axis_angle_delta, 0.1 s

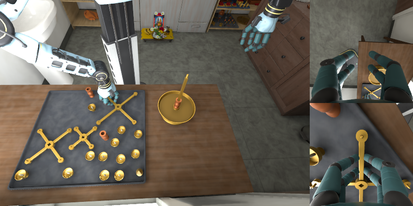R 264 -244 22, 0 0 -100, -26 97 0, 5, tips 19 -10 130, 19 11 131, -19 11 131, -19 -11 131. L 502 379 299, 0 0 -100, 88 -47 0, 32, tips 19 24 131, 19 -24 131, -19 -24 131, -19 24 131. Base. Camera 730 -297 686, -42 32 -85, 54 84 5

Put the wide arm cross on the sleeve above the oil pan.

right position: 0.1 0.0 1.0; rotation: -0.68 0.62 -0.39 0.1; gripper: 0.0; thumb: 0.0 2.8 -1.8; index: 0.0 -4.0 -3.1; middle: 0.0 -4.2 -3.4; ring: 0.0 4.1 -3.3
left position: 0.0 0.0 0.0; gripper: 3.2; index: 0.0 -0.1 0.0; middle: 0.0 0.0 0.0; ring: 0.0 0.1 0.0
base: 0.0 0.0 0.0
